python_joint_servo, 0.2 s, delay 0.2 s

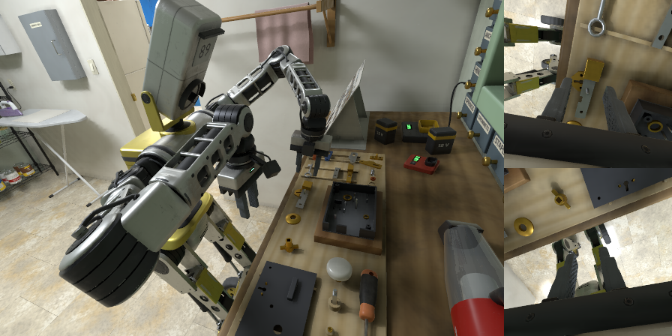R joints 114 50 -83 129 -62 99 -85, 293 -160 159, 0 0 -100, -22 -97 0, 30. L joints 125 30 -120 106 -56 77 -32, 382 116 88, -14 1 -99, 99 -7 -14, 42. Torso joints 381. Base. Camera 491 -573 539, -33 79 -52, 94 31 -14
right.servo_j([1.992, 0.876, -1.448, 2.247, -1.074, 1.736, -1.486])
right.gripper.move(0.030)
left.servo_j([2.186, 0.521, -2.095, 1.849, -0.969, 1.352, -0.558])
left.gripper.move(0.042)
torso.move(0.381)
base.move(0.000, 0.000, 0.000)

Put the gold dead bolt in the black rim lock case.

right.servo_j([1.992, 0.875, -1.448, 2.245, -1.073, 1.737, -1.486])
left.servo_j([2.139, 0.517, -2.118, 1.865, -1.018, 1.300, -0.544])
